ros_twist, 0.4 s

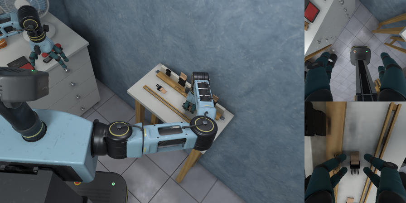R 411 -546 33, -2 -4 -100, -88 47 0, 39, tips 18 -28 131, 19 27 131, -19 28 131, -19 -28 131. L 444 116 268, 0 0 -100, 0 -100 0, 112, tips 19 66 131, 19 -66 131, -19 -66 131, -19 66 131. Base. Camera -208 -321 1043, 53 -2 -85, 5 -100 5

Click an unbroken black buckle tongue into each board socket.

right_twist: {linear: {x: 0.000, y: 0.001, z: -0.026}, angular: {x: 0.00, y: 0.00, z: 0.00}}
right_gripper: {position: 0.038}
right_thumb: {thumb_x: 0.000, thumb_y: 0.000, thumb_z: 0.000}
right_index: {index_x: 0.000, index_y: 0.000, index_z: 0.000}
right_middle: {middle_x: 0.000, middle_y: 0.000, middle_z: 0.000}
right_ring: {ring_x: 0.000, ring_y: 0.000, ring_z: 0.000}
left_twist: {linear: {x: 0.000, y: 0.000, z: 0.000}, angular: {x: 0.00, y: 0.00, z: 0.00}}
left_gripper: {position: 0.112}
left_thumb: {thumb_x: 0.000, thumb_y: 0.000, thumb_z: 0.000}
left_index: {index_x: 0.000, index_y: 0.000, index_z: 0.000}
left_middle: {middle_x: 0.000, middle_y: 0.000, middle_z: 0.000}
left_ring: {ring_x: 0.000, ring_y: 0.000, ring_z: 0.000}
cmd_vel: {linear: {x: 0.000, y: 0.000}, angular: {z: 0.000}}
